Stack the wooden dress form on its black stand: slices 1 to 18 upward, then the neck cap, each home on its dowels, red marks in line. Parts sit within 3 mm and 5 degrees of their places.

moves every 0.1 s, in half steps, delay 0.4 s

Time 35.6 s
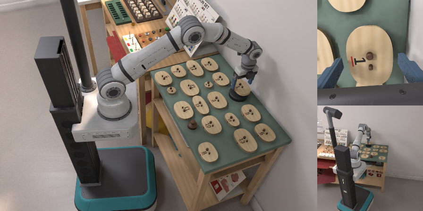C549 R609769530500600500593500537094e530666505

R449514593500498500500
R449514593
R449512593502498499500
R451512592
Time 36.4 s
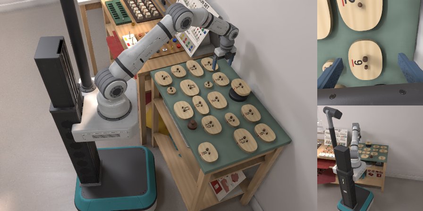C549 R588771570500600500592500539094e520667526

R492520515
hold
hold
hold
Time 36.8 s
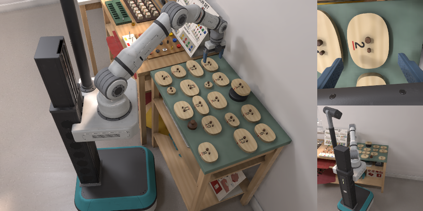C549 R578775586500600499592500540094e517671534

hold
R500522500
R498542501
R498544501
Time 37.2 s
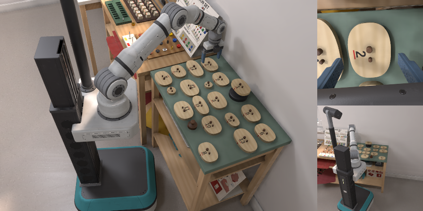C549 R578777587500600500591500540094e517672535

R500532500
R499524498
R500516500
hold
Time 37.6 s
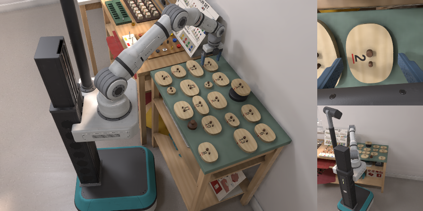C549 R578784587500600500591500540094e519675536

hold
R500500500
hold
hold
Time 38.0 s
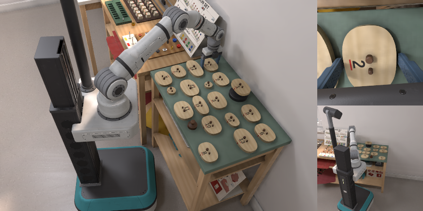C549 R578788587500600500591500540094e519677537

hold
R499500498500500500479
hold
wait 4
R500488500
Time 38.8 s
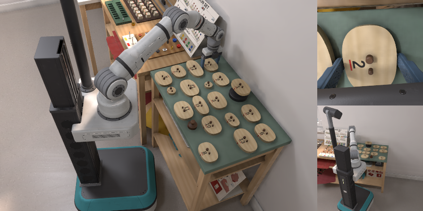C549 R578788587500600500591500540084e519678537

R500468500
R508450483
R526440453
R541444424498502501500
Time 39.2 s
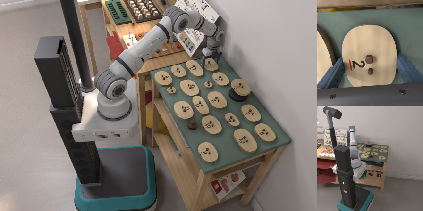C549 R578787587500600500591500540084e519677536

R546456412
R550464409500502500500
R551466407
R551468407
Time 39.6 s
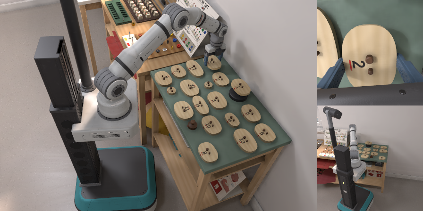C549 R583776578500600500592500540084e520669530

R549468408498502499500
R551470407
R551472407500502500500
R551480407
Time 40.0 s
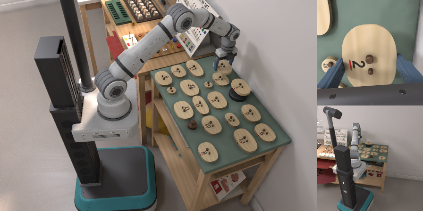C549 R594769558500600501592500539084e523664518

R549490408500502500500
R540502427
R524514458
R508516485
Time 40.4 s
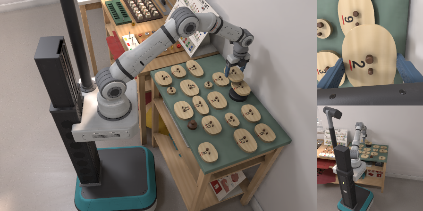C549 R605763538500600500593500538084e528663507

R501508498
hold
hold
hold
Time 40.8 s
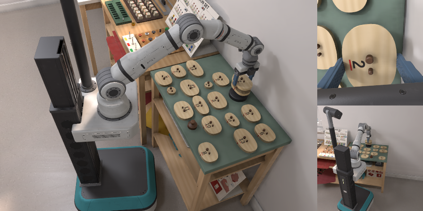C549 R611765527500600500593500537084e531666502

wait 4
R498506501
R498514499
R499518498
R500518500
R500514500
R500512500
